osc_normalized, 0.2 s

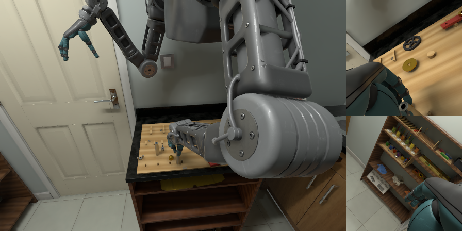R 411 -206 1342, 0 0 -100, 100 0 0, 96, tips 15 -12 123, 21 106 124, 4 106 125, -13 107 122. L 96 78 947, 0 1 -100, 8 100 0, 8, tips 16 -36 124, 24 -60 125, 6 -59 125, -10 -41 60. Base. Camera 295 580 1465, -29 -81 -51, -94 35 -2

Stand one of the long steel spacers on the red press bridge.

[0.000, 0.000, 0.000, 0.000, 0.000, 0.000, -1.00, 0.000, 0.000, 0.000, 0.000, 0.000, 0.000, 0.000, 0.000, 0.000, 0.000, 0.000, 0.000, -0.041, -0.007, 0.164, 0.000, 0.000, 0.000, 0.99, 0.000, 0.000, 0.000, 0.000, 0.000, 0.000, 0.000, 0.000, 0.000, 0.000, -0.003, -0.010, 0.000, 0.000, 0.000]
